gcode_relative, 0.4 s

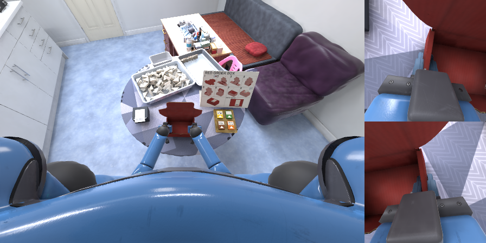R 510 -91 26, 58 -3 -81, -1 -100 2, 15. L 516 118 26, 59 -1 -81, -2 -100 0, 13. Base. Head 0 62. Camera 93 0 897, 47 0 -88, 0 -100 0

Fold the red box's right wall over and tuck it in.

T1 G91 G1 X0.4 Y-1.1 Z0.0 A-1.1 B-0.3 C0.0 S5.5
T2 G91 G1 X0.1 Y-0.4 Z-0.3 A0.0 B0.0 C0.0 S3.5
M100 (base) -0.2 -0.3 0.0
